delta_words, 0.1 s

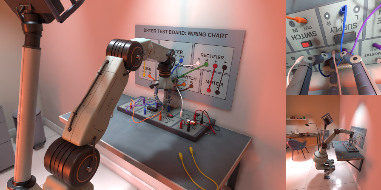R 114 438 1011, 0 100 0, -15 0 99, 11, tips 0 -15 146, 12 6 146, -11 6 145. Base. Camera 505, 0 36 93, 100 -1 0

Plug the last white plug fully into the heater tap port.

R up 2 tipaway 0 open 12t500496501i505504501m494504501 B500500500
